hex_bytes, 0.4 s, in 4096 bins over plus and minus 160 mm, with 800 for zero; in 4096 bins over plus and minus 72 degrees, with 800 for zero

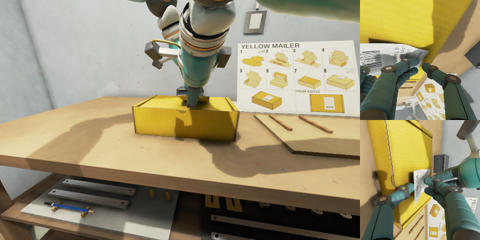R 28 47 333, -1 58 82, 8 -81 58, 17, tips 0 -19 145, 12 15 147, -12 16 146. L 48 62 425, 38 91 19, -8 -17 98, 5, tips 0 12 145, 12 -9 146, -12 -11 147. Base. Head 10 20. Camera 159, 0 34 94, 100 0 0

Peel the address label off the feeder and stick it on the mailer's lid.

7FB801809800800800DEA800800800800800800800800800800800800800800800E028008008008007E1808800800800800800800800800
